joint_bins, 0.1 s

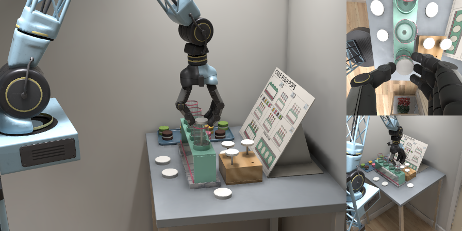R joints 2 21 5 124 -2 33 21, 587 21 222, 4 1 -100, 96 -28 3, 39, tips 0 -31 176, 30 24 178, 0 31 179, -30 26 178. Torso joints 620. Base. Camera -34 -1367 761, 34 88 -33, 93 -37 -4

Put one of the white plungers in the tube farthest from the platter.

128 128 128 128 128 128 128 67 128 128 128 128 128 128 128 129 129 128 128 128 128 128 128 128
